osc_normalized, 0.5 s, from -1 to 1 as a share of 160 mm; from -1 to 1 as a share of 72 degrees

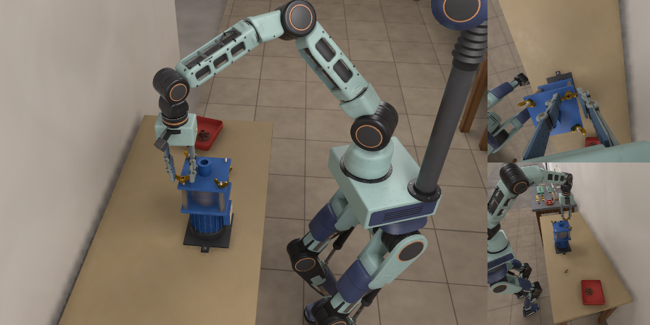R 557 -41 283, -1 -1 -100, 94 -33 -1, 40. Base. Camera 649 969 1212, -19 -72 -66, -97 25 0

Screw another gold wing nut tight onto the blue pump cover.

[0.000, -0.001, -0.040, 0.000, 0.000, 0.000, 0.59, 0.000, 0.000, 0.000]
